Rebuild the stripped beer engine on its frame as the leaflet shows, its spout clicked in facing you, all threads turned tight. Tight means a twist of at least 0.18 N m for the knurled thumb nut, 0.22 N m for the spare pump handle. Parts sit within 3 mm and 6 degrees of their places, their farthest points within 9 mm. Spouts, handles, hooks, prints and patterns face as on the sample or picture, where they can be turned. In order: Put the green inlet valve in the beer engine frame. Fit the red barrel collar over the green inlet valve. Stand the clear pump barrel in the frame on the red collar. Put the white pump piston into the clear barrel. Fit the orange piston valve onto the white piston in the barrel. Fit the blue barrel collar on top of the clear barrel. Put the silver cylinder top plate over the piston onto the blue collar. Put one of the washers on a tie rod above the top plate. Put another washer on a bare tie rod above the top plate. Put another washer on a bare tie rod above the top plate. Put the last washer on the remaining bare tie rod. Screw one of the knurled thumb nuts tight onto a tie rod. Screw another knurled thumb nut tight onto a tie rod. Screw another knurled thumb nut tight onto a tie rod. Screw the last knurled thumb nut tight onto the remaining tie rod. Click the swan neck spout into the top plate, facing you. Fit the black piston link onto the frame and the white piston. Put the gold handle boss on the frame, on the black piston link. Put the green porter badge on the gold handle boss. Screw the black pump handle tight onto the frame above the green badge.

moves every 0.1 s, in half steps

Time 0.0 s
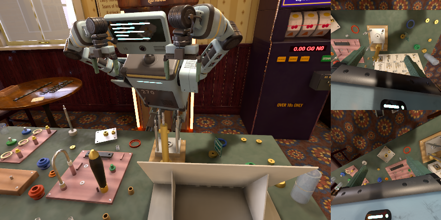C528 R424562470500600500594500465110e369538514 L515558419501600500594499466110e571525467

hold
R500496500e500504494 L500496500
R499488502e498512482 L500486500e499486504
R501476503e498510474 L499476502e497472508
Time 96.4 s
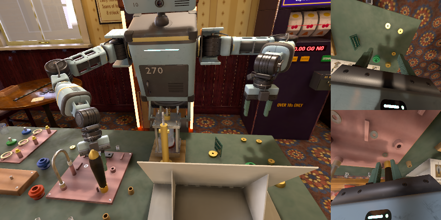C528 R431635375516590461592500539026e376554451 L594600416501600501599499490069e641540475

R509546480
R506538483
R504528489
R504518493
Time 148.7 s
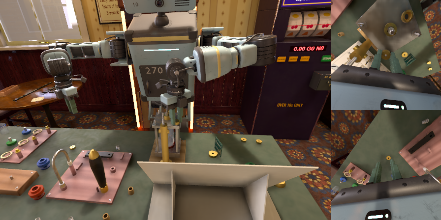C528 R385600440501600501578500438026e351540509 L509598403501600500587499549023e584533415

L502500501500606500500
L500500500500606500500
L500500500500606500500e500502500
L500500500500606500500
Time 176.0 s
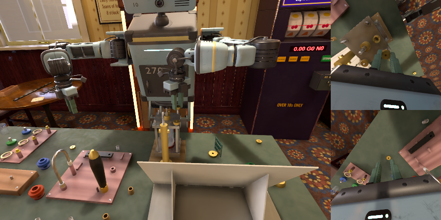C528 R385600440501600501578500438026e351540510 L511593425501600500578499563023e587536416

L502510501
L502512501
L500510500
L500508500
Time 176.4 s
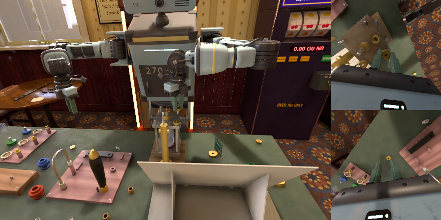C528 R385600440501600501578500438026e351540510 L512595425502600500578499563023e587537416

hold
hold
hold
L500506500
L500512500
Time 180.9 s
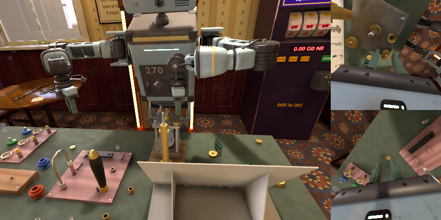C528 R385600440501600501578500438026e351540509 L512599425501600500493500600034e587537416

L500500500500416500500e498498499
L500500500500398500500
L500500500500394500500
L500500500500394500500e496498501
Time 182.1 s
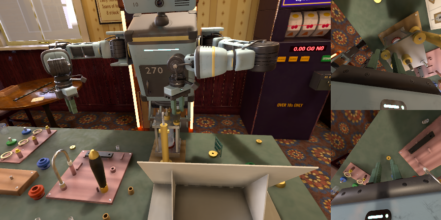C528 R385600440501600501578500438026e351540509 L512598425502600500432501427034e587538415

L500500500500394500500
L500500500500394500500
L500500500500394500500
L500500500500394500500e500498500
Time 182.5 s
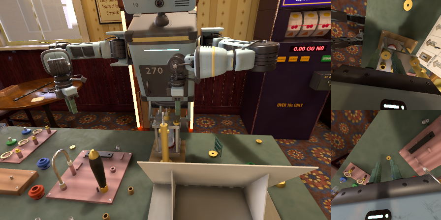C528 R385600440501600501578500438026e351540509 L512599425502600500495500400034e587538415

L500500500502394501500
L500500500502394501500
L500500500500394500500e496498501
L500500500500394500500
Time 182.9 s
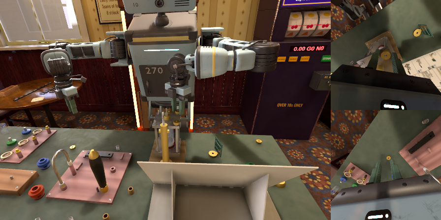C528 R385600440501600501578500438026e351540510 L512598425501600500576499435034e587538415

L500500500500394500500
L500500500501394498500e498500499
L500500500500394500500
L500500500500394500500
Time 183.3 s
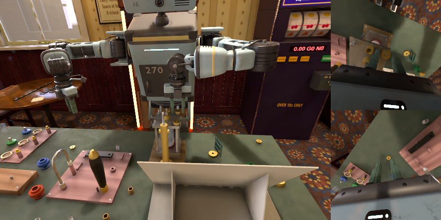C528 R385600440501600501578500438026e351540509 L512598425502600500600498510034e587538416

L499502502500402500500e503500499
L500500500500438500500
L500500500500478500500
hold
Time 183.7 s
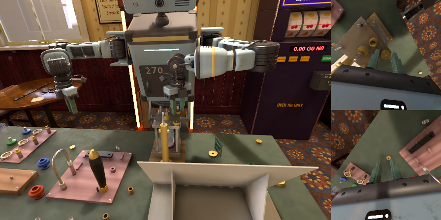C528 R385600440501600501578500438026e351540509 L512598425502600500584499554034e587538416

L500500500
L500500500500500500466
hold
hold
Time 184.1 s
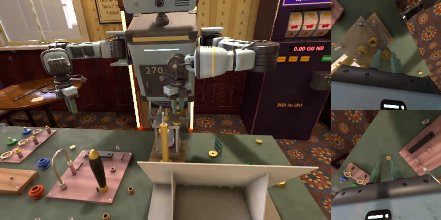C528 R385600440501600501578500438026e351540509 L512599425502600500584499555025e587538416

hold
L500500500500508500500
L500500500500546500500
L500500500500586500500
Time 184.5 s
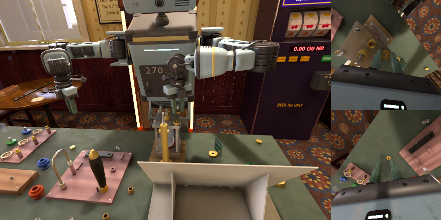C528 R385600440501600501578500438026e351540509 L512599425502600500594498533024e587539416

L500500500500602500500
L500500500500604500500e500494500
L500500500500606500500
L500500500500608500500
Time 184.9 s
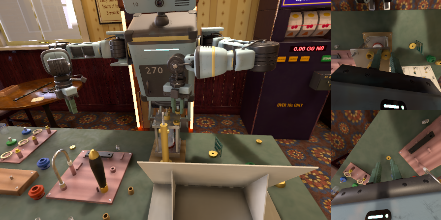C528 R385600440501600501578500438026e351540510 L512599425502600500590498456024e587538416

L500500500502608501500
L500500500502606501500e500496500
L500500500500606500500
L500500500500606500500
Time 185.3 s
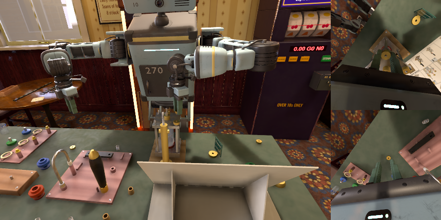C528 R385600440501600501578500438026e351540509 L512599425502600500530499405024e587538415

L500500500500606500500
L500500500500606500500e500496500
L500500500500606500500
L500498500502606501500
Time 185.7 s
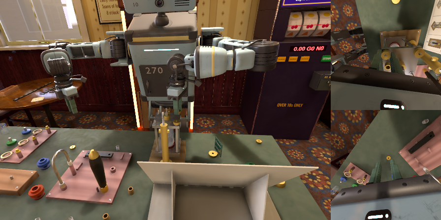C528 R385600440501600501578500438026e351540510 L512599425502600500452501412024e586538415

L500498500502606501500e500496500
L500498500500606500500
L500498500500608500500
L500498500500608500500
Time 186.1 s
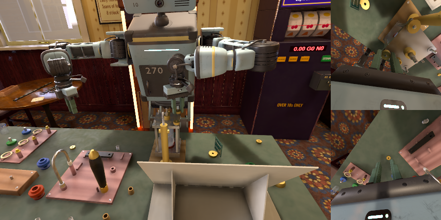C528 R385600440501600501578500438026e351540509 L512599425502600500403502474024e587538415

L500498500500606500500e500494500
L500498500500606500500
L500498500500606500500
L500498500500606500500
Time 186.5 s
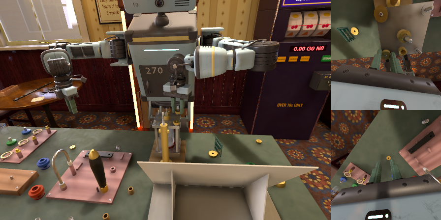C528 R385600440501600501578500438026e351540510 L512599425502600500414502552024e586538415

L500498500500606500500e502494501
L500498500500606500500
L500498500500608500500
L500498500500600500500
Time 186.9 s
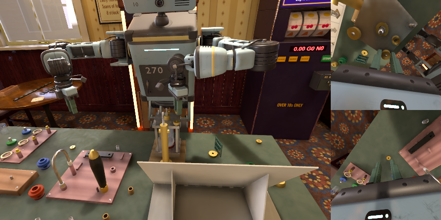C528 R385600440501600501578500438026e351540509 L512599425502600499478501597024e586538415

L500498500502562501500
hold
hold
L500498500500500500500
hold
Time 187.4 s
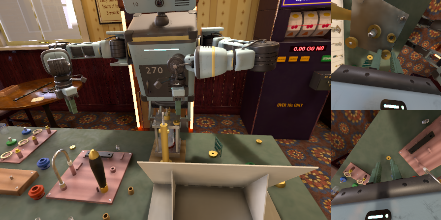C528 R385600440501600501578500438026e351540509 L512599425502600500496501600024e587538416

L500498500500500500510
hold
hold
hold
L500500500500492500500
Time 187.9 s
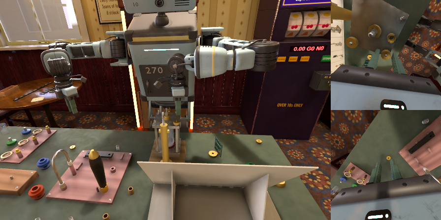C528 R385600440501600501578500438026e351540509 L512598425502600500496501600034e587538416

L500500500500456500500e500494500
L500500500500418500500
L500500500500400500500
L500502500500398500500e500498500
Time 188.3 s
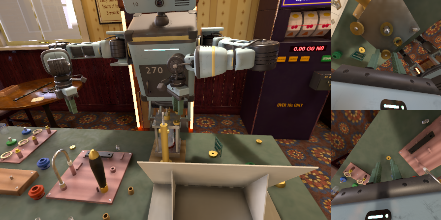C528 R385600440501600501578500438026e351540509 L512598425502600500447501585034e587538416

L500500500500396500500
L500500500500396500500
L500500500500396500500
L500500500500396500500e498498499
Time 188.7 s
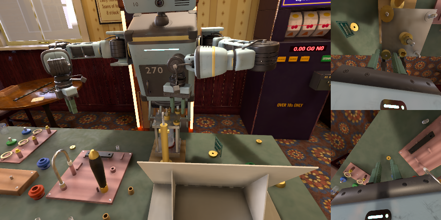C528 R385600440501600501578500438026e351540509 L512599425502600500402502522034e587538416

L500500500500398500500
L500500500500398500500
L500500500500396500500e496498501
L500500500501396498500
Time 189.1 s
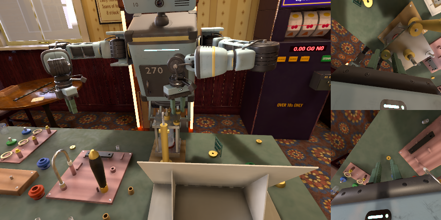C528 R385600440501600501578500438026e351540510 L512599425502600500415501447034e587538415

L500498500501396498500
L500500500500396500500
L500500500500398500500e502498501
L500500500500396500500
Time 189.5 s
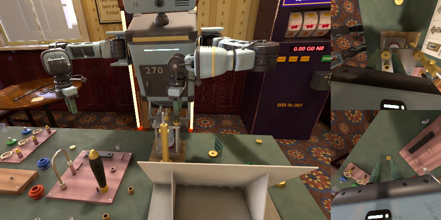C528 R385600440501600501578500438026e351540509 L512598425502600500478501402034e587538416

L500500500500396500500
L500500500500396500500e500500500
L500500500500396500500
L500500500500398500500
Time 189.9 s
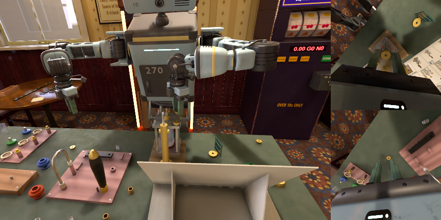C528 R385600440501600501578500438026e351540509 L512598425502600500554499416034e587538416

L500500500500398500500e500498500
L500500500500396500500
L500500500500396500500
L500500500500404500500
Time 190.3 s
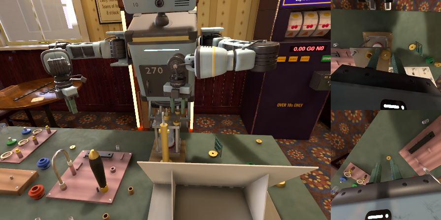C528 R385600440501600501578500438026e351540509 L512598425502600500598498478034e587538416

L500500500500440500500
hold
hold
L500500500500500500500
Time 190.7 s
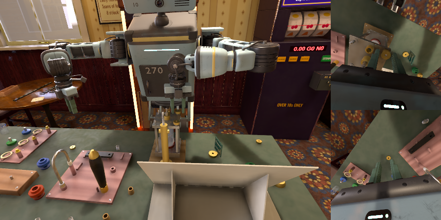C528 R385600440501600501578500438026e351540509 L512598425502600500600498505034e587539416

L500500500500500500465
hold
hold
hold
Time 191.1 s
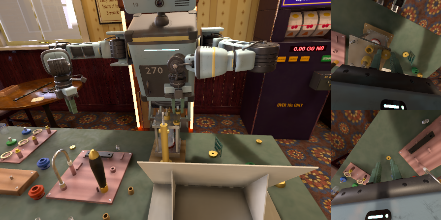C528 R385600440501600501578500438026e351540510 L512598425502600500600498505024e587539416

L500500500500524500500e500492500
L500500500500566500500
L500500500500594500500
L500500500500602500500
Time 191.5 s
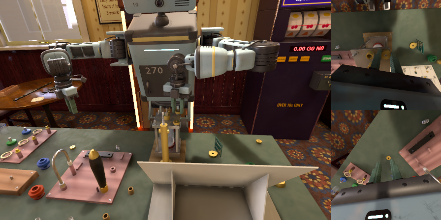C528 R385600440501600501578500438026e351540510 L512598425502600500589498454024e587538416

L500500500500602500500e500496500
L500500500500604500500
L500500500500604500500
L500500500500604500500
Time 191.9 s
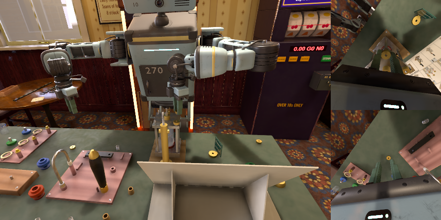C528 R385600440501600501578500438026e351540509 L512598425502600500531499405024e587538416

L500500500500604500500e500496500
L500500500500604500500
L500500500500604500500
L500500500500602500500
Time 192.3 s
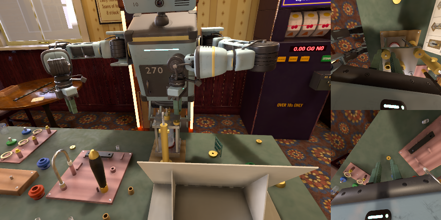C528 R385600440501600501578500438026e351540509 L512599425502600500454501411024e587538415

L500500500500602500500e500494500
L501500498500604500500
L501500498500604500500
L501500498500604500500
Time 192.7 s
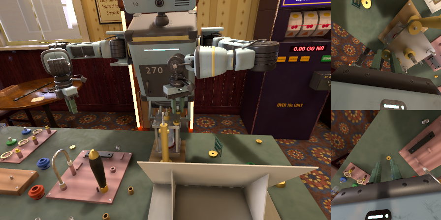C528 R385600441501600501578500438026e351540509 L512599425502600500405502469024e587538416

L501500498500604500500e500496500
L501500498500604500500
L501500498500604500500
L501500498500602500500
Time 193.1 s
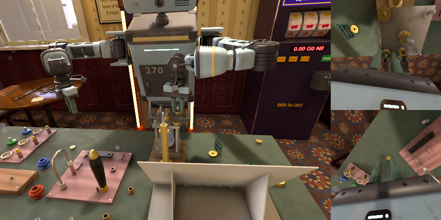C528 R385600440501600501578500438026e351540509 L512599425502600500411502546024e587538415

L501500498500602500500e500494500
L498500499500604500500
L498500499500604500500
L498500499500604500500
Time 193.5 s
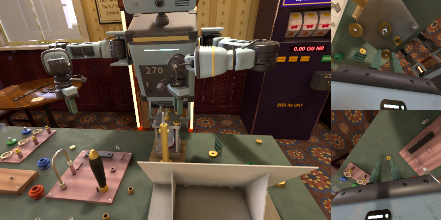C528 R385600440501600501578500438026e351540509 L512599425502600500469501595024e586537415

L498500499500580500500
L498498499500538500500
L498498499500510500500
hold
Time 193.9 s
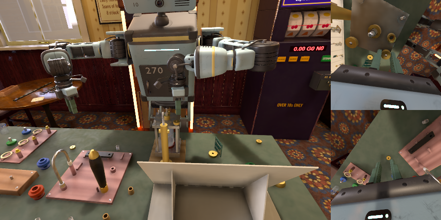C528 R385600440501600501578500438026e351540509 L512599425502600499496501600024e587538415

hold
L498498499500500500510
hold
hold
hold
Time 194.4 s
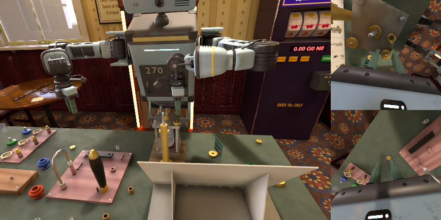C528 R385600440501600501578500438026e351540510 L512598425502600499496501600034e586538415

L502500501500476500500e502494501
L502500501500434500500
L500502500500406500500
L500502500500398500500e500500500
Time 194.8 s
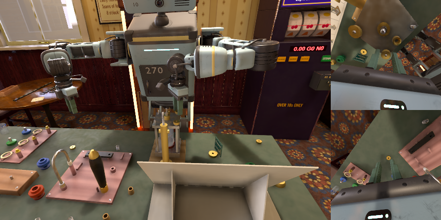C528 R385600440501600501578500438026e351540509 L512599425502600500455501589034e587538415

L500500500500396500500
L500500500500396500500
L500500500500396500500e500498500
L500500500500396500500
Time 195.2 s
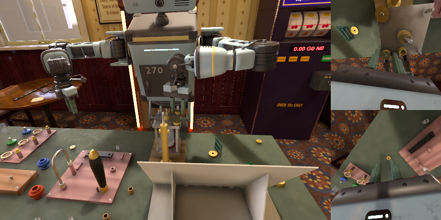C528 R385600440501600501578500438026e351540509 L512599425502600500405502531034e587537415

L500500500500398500500
L500500500500398500500
L500500500500396500500e498496499
L500500500500396500500
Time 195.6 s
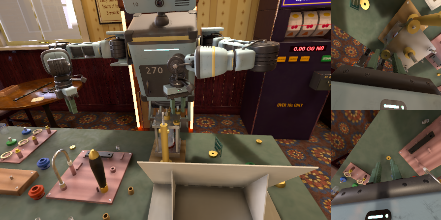C528 R385600440501600501578500438026e351540509 L512599425502600500411501455034e587538415

L500500500501396498500
L500500500501396498500
L500500500500396500500e497498501
L500500500500396500500
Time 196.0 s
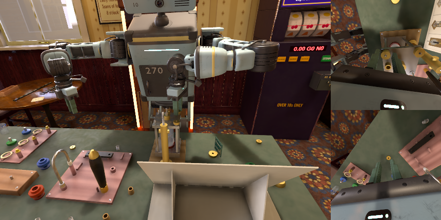C528 R385600440501600501578500438026e351540510 L512599425502600500469501405034e587538415

L500500500500398500500
L500500500500398500500
L500498500500396500500e500496500
L500500500500396500500
